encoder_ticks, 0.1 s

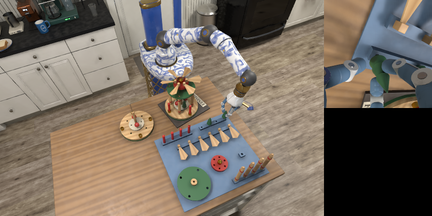R joints -37 62 -40 57 20 75 102, 633 134 72, -2 -27 -96, -9 -96 27, 23, tips 0 -26 147, 15 6 148, -15 6 149. Torso joints 572. Base. Camera 1164 -388 1033, -59 17 -79, 37 92 -8
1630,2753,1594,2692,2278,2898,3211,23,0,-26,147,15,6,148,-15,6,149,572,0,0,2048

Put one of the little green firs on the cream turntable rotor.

1633,2737,1590,2678,2271,2925,3209,8,0,-26,147,6,4,145,-6,4,145,572,0,0,2048
